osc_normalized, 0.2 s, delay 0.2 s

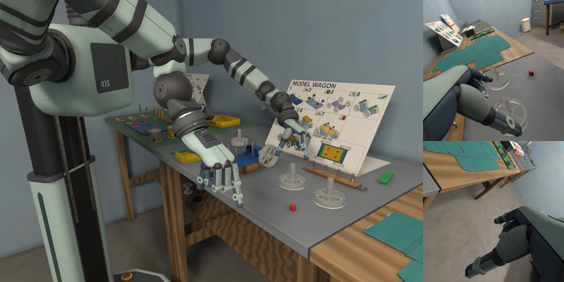R 505 -250 142, 0 -1 -100, 88 -48 0, 60, tips 12 -11 103, 13 86 105, 6 37 62, -9 34 55. L 614 131 89, -18 -51 -84, -85 51 -13, 60, tips 13 11 103, 13 -87 104, 5 -36 62, -8 -34 55. Base. Camera 638 -686 374, -30 91 -28, 95 30 -4

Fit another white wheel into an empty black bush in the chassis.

[0.000, 0.000, 0.000, 0.000, 0.000, 0.000, -0.48, 0.000, 0.000, 0.000, 0.000, 0.000, 0.000, 0.000, 0.000, 0.000, 0.000, 0.000, 0.000, 0.011, -0.017, -0.038, -0.004, 0.067, 0.043, -0.48, 0.000, 0.000, 0.000, 0.000, 0.000, 0.000, 0.000, 0.000, 0.000, 0.000, 0.000, 0.000, 0.000, 0.000, 0.000]
